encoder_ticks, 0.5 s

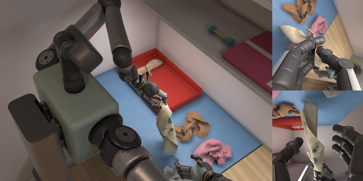R joints 69 91 -101 115 -29 40 -58, 378 -271 171, 10 86 -50, -99 9 -4, 59, tips 0 -39 145, 23 38 147, 0 38 146, -23 38 147. L joints 113 17 -96 140 -71 -26 -17, 418 -52 322, 52 -39 -76, 46 -63 63, 0, tips 0 5 144, 23 4 144, 0 -11 149, -23 7 143. Torso joints 801. Base. Camera -212 -704 1349, 41 55 -73, 81 -59 1
2828,3078,894,3351,1723,2498,1391,59,0,-39,145,23,38,147,0,38,146,-23,38,147,3332,2239,953,3635,1239,1753,1859,0,0,5,144,23,4,144,0,-11,149,-23,7,143,801,0,0,2048

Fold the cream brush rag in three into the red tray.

2828,3077,894,3350,1723,2498,1391,59,0,-39,145,23,38,147,0,38,146,-23,38,147,3387,2269,965,3678,1257,1721,1951,0,0,-8,137,23,5,143,0,5,143,-23,7,143,802,0,0,2048
